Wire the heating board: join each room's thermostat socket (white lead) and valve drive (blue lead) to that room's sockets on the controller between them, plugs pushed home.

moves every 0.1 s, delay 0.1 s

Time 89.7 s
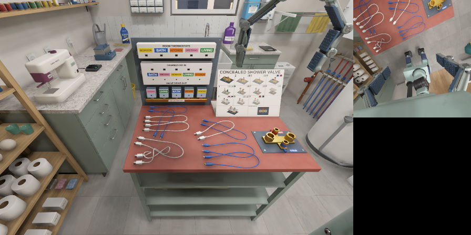C540 R555531332500600501599500484138e542502255

hold
B503502503
B509509509
B517517517
B524525525
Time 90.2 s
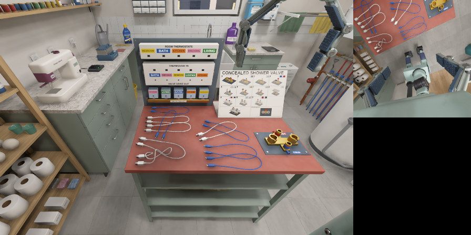C540 R555531332500600501599500484138e541502255

B529529530
B531531533
B531530532
B527527528
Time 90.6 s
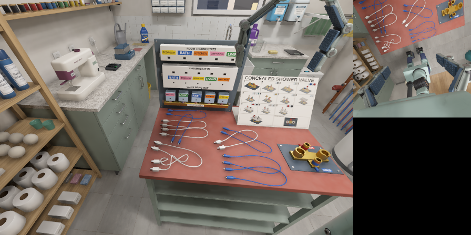C540 R555531332500600500599500484138e542502255

B521521522
B513513514
hold
hold
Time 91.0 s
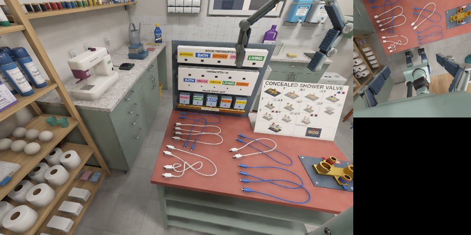C540 R555531332501600500599499484138e542502255

hold
hold
hold
hold
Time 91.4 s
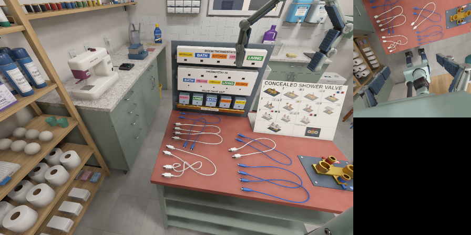C540 R555531332500600501599500484138e542502255

R500501501500500500460
R500505508500500500460
R500512516500500500460
R500526526500500500460
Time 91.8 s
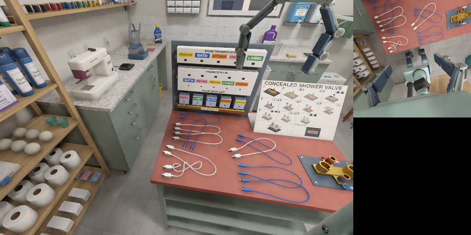C540 R555533336500600501599500484117e541502257

R499538533500500500460
R499544537501499499460
R499546538502497499460
R498545539503495499460
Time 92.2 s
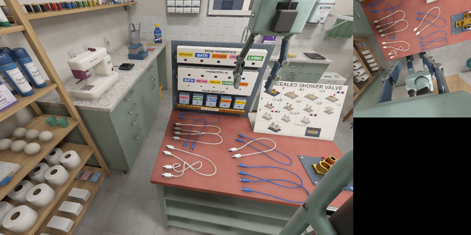C540 R554552351501600501599499486059e540503266

R499545540504494498464
R499544540504493498500
R498544541504493498500
R498544543505492498500
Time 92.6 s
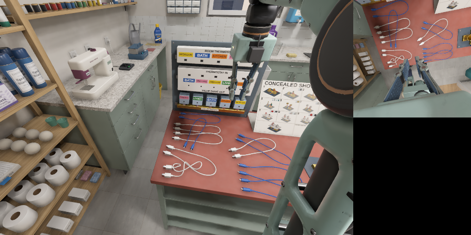C540 R553571368503600505600497496023e539505278

R498542543506492499500
R498541543506492500500
R498541544506491500500
R497542544506491500500
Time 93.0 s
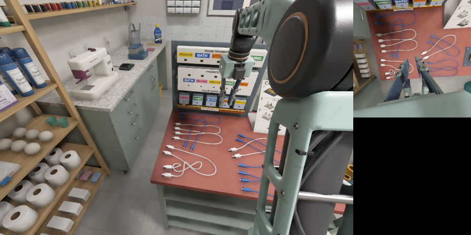C540 R552590387502599513600496508023e539511292

R497542543505492501500
R497542543506493502500
R497543543506494502500
R497543542506495502500
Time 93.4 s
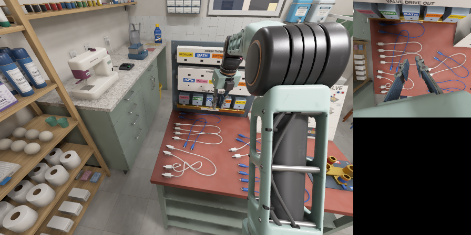C540 R551609406499598519598498518023e540521307

R497544542506495502500
R497544541505496502500
R497542539505497502500
R497538534505498501500
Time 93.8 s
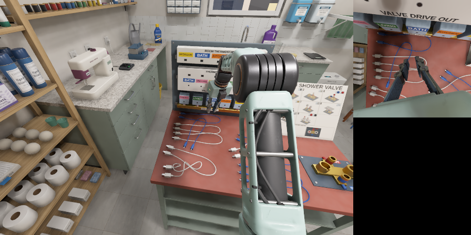C540 R550628423494597525597500524023e543535322

R498533529504499501500
R498528521
R499524513502499500500
R499513506
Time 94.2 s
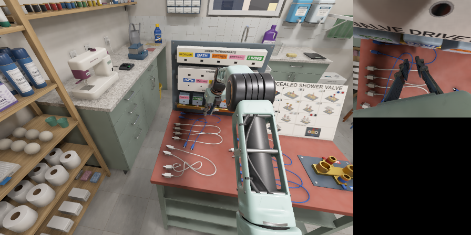C540 R549642432493596528597500525023e544547330

hold
hold
R500500500
R500501500500500501493
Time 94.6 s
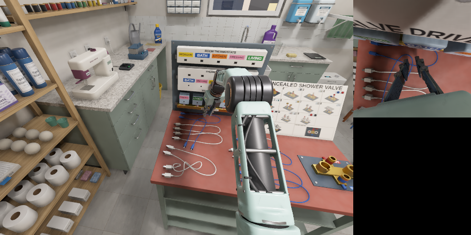C540 R549642433493596529597500525023e544547330

R499504500500496501500
R499507501500492500500
R499509501500491500500
R499509501500491500500
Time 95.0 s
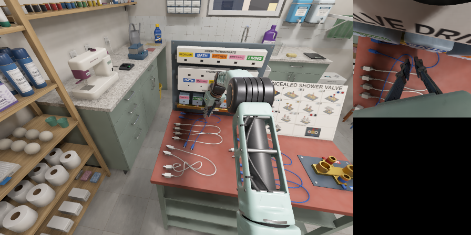C540 R548645433490596528594500534016e546549331

R499511502500494500500
R499514502
R499515502
R499514502
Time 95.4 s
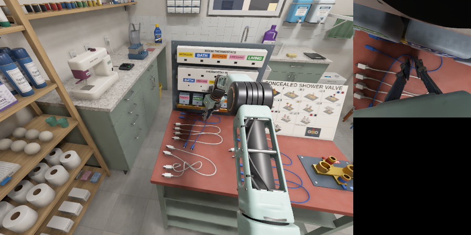C540 R548651434488596527592500539016e547553333

R499509501
hold
R500500500
hold
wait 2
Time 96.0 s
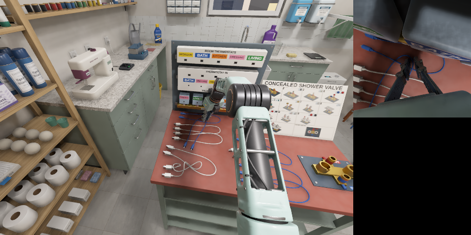C540 R548653434488596527592500539016e547554333

hold
R501500500
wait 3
R500500500500500500484
hold
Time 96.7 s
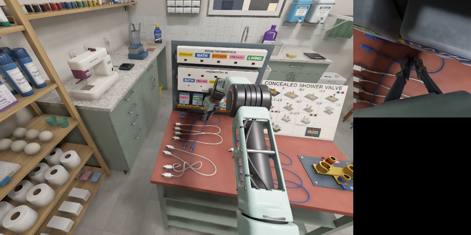C540 R548653434488596527592500539015e547554333

hold
hold
hold
hold
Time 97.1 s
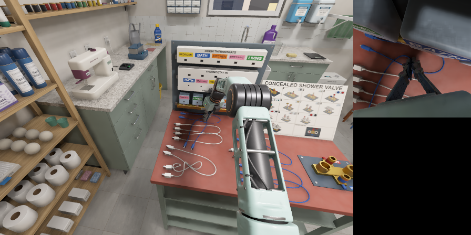C540 R548653434488596527592500539003e547554333

hold
hold
R500491499501500500500
R499482498502500500500
R498474496503501500500
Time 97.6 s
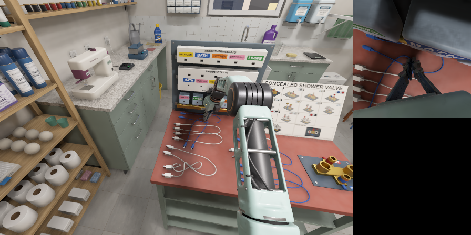C540 R548649434488595529592500539003e547551332

R496472494503501500500e493476487
R495469492503500500500
R494468491503500500500
R493465490503501499500
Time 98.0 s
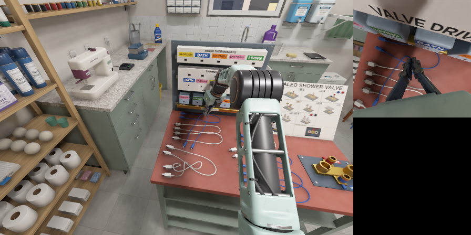C540 R546635430489593534593497538003e545539325

R493464490503501499500
R493461489504501500500
R492460488504501500500
R490460486504500499500
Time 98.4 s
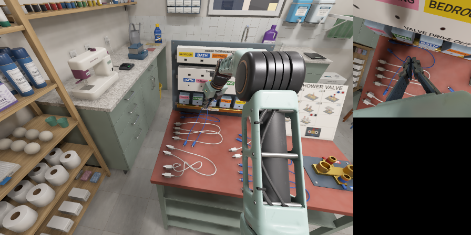C540 R542619425490591540593494536003e542527314

R490460486504500499500
R490459485504501500500
R489458483504501500500
R488459483504501499500
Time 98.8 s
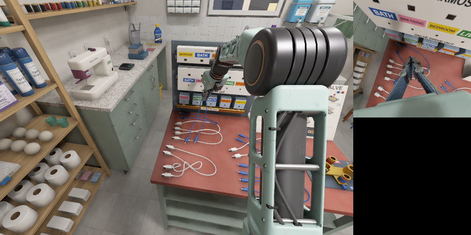C540 R538601419491588546593491535003e540516301

R489460484505501499500
R491461486504501500500
R492460488504501500500
R493459490504500499500
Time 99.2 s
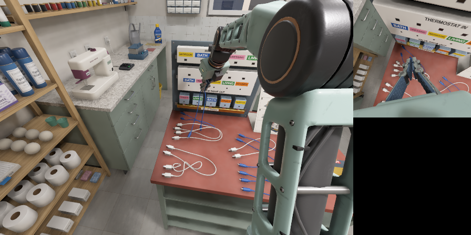C540 R533583412493585553594488532003e538509288

R494459491504500499500
R494460492504501500500
R495461493504501500500
R496464494504501499500
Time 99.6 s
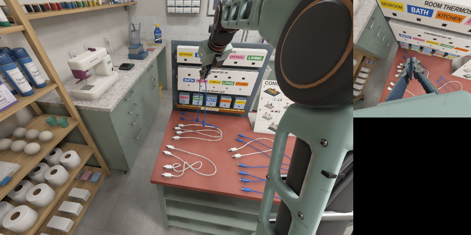C540 R531565408494581558594485531003e537506280

R496466494504500499500
R496469494504500500500
R497470494503501500500
R497474495503501500500
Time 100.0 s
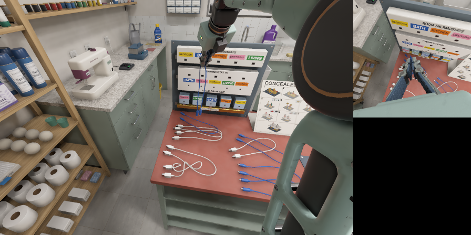C540 R529550406495578563594482529003e537505275

R497480497
R498488498501500500500
hold
hold
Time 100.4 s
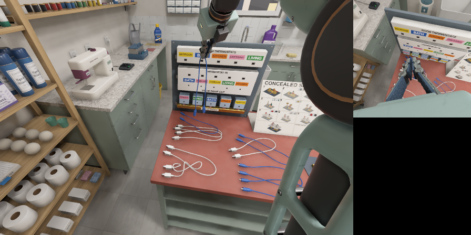C540 R529545405496577564594482528003e537504273

hold
hold
hold
hold
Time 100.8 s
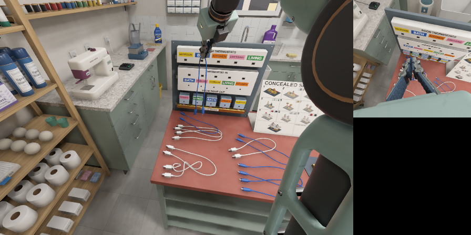C540 R528545405496577564594482528003e537504273

hold
hold
hold
hold
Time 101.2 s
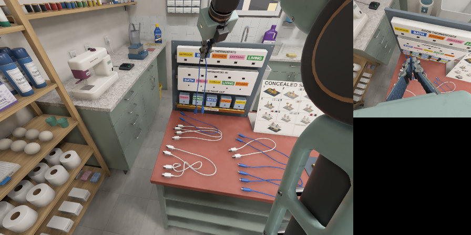C540 R529545405496577564594482528003e537504273

hold
hold
hold
hold
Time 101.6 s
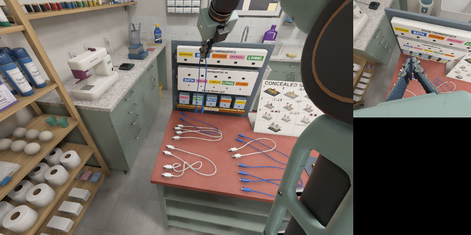C540 R529545405496577564594482528003e537504273

hold
hold
hold
hold
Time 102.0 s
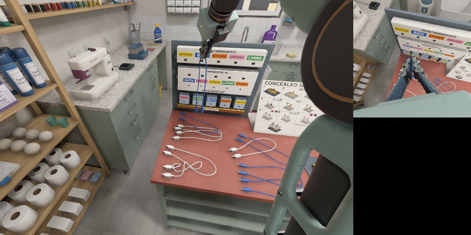C540 R529545405496577564594482528003e537504273

hold
hold
hold
hold
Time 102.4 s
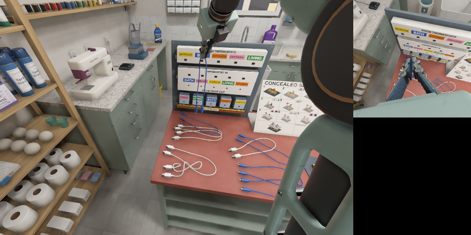C540 R529545405496577564594482528003e537504273

hold
hold
hold
R508500499500500499500
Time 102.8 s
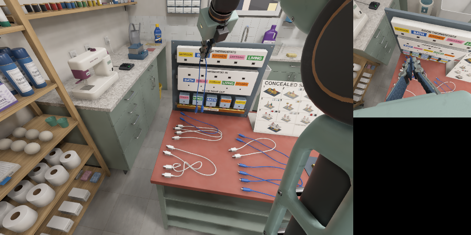C540 R529545405496577564594482528003e537504273

R516501498500501498500
R523501497499502498500
R527502496498502498500
R528502496498502498500
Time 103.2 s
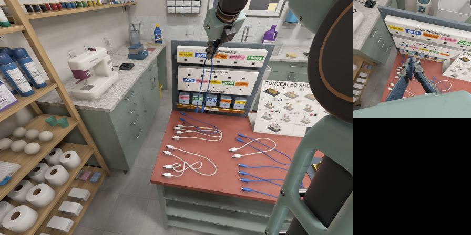C540 R539546403500578563594479527003e538504272

R528502496499502498500
R527501496499503498500
R528501496499503498500
R532502495498503497500
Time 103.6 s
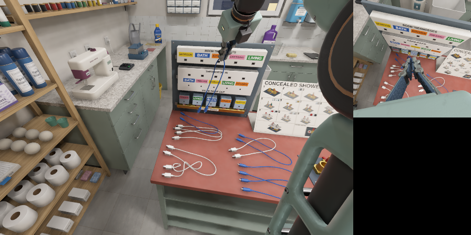C540 R550546402504579562594477523003e540504272

R535503494498503497500
R536503495498503497500
R537502495498503497500
R537502495498503497500
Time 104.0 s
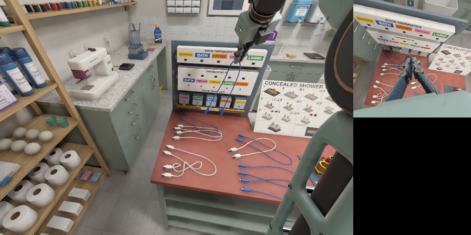C540 R566547400510580559594474520003e542504273

R536502495499503497500
R536503495499503497500
R538503494498503497500
R540504494498503497500
